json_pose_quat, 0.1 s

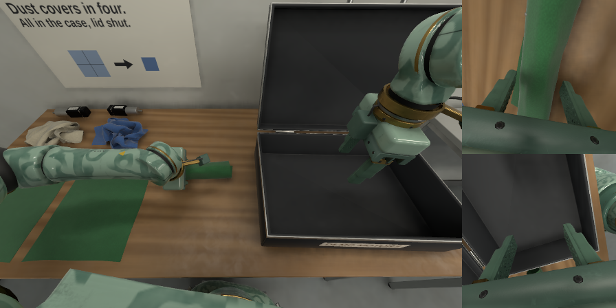R 399 -197 233, 1 1 -100, -100 0 -1, 66. L 442 206 38, 46 8 -88, -87 -14 -47, 61. Base. Head 8 52. Camera 161 11 518, 62 9 -78, 15 -99 0
{"right": {"position": [0.399, -0.197, 0.233], "rotation": [0.004, -0.706, 0.708, 0.000], "gripper": 0.066}, "left": {"position": [0.442, 0.206, 0.038], "rotation": [0.186, -0.738, 0.629, -0.156], "gripper": 0.061}, "base": [0.000, 0.000, 0.000], "head": [0.148, 0.899]}

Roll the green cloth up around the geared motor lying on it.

{"left": {"position": [0.447, 0.207, 0.032], "rotation": [0.185, -0.736, 0.632, -0.156], "gripper": 0.056}, "head": [0.146, 0.898]}
